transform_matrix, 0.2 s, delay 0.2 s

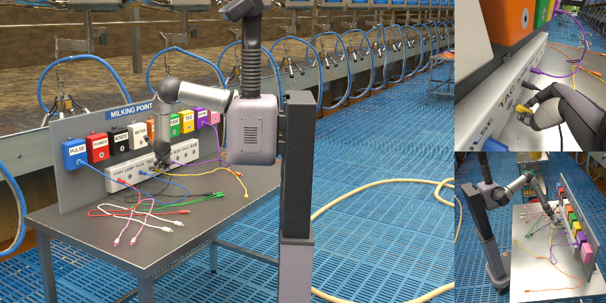R 475 -384 873, 60 -19 -78, -53 -82 -21, 4, tips 14 27 104, 13 49 106, 6 38 52, -8 36 47. Base. Camera -14 1433 1530, 9 -95 -30, -100 -10 0
matrix: 0.598 -0.529 0.601 0.475 -0.538 -0.822 -0.188 -0.384 0.594 -0.211 -0.777 0.873; gripper: 0.004; thumb: 0.014 0.027 0.104; index: 0.013 0.049 0.106; middle: 0.006 0.038 0.052; ring: -0.008 0.036 0.047
base: 0.000 0.000 0.000

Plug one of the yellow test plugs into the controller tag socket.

matrix: 0.608 -0.515 0.604 0.478 -0.528 -0.831 -0.178 -0.385 0.594 -0.211 -0.777 0.875; gripper: 0.000; thumb: 0.016 0.039 0.100; index: 0.015 0.035 0.101; middle: 0.006 0.038 0.053; ring: -0.008 0.035 0.047
